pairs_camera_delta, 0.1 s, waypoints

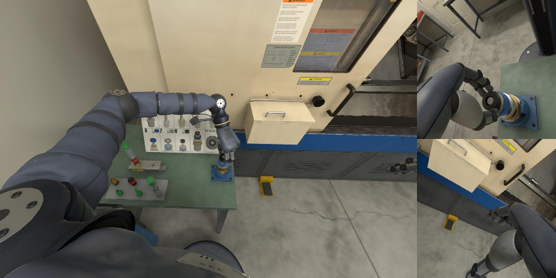R 472 125 358, 0 64 77, 21 -75 63, 96, tips 15 -12 123, 21 106 124, 4 106 125, -13 107 122, -28 104 102. L 66 71 645, 1 64 77, -45 -68 58, 30, tips 17 -24 124, 24 -70 126, 6 -69 126, -10 -43 56, -22 -42 51. Base. Head 22 50. Camera 699, 0 -64 -77

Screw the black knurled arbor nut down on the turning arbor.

R: position x=-1 y=-1 z=-1 rotation rx=+0.5 ry=-0.4 rz=-0.5 thumb thumb_x=+0 thumb_y=+0 thumb_z=+0 ring ring_x=+0 ring_y=+0 ring_z=+0 little little_x=+0 little_y=+0 little_z=+0 | L: position x=+0 y=+1 z=+0 rotation rx=-0.1 ry=-17.7 rz=-21.7 grip=+8 thumb thumb_x=-1 thumb_y=+3 thumb_z=+0 index index_x=+0 index_y=-3 index_z=+0 middle middle_x=+0 middle_y=-4 middle_z=+0 ring ring_x=+0 ring_y=+2 ring_z=+4 little little_x=+1 little_y=+2 little_z=+2 | base forward=+0 left=+0 turn_left=+0.0 | head pan=+0.4 tilt=-0.1
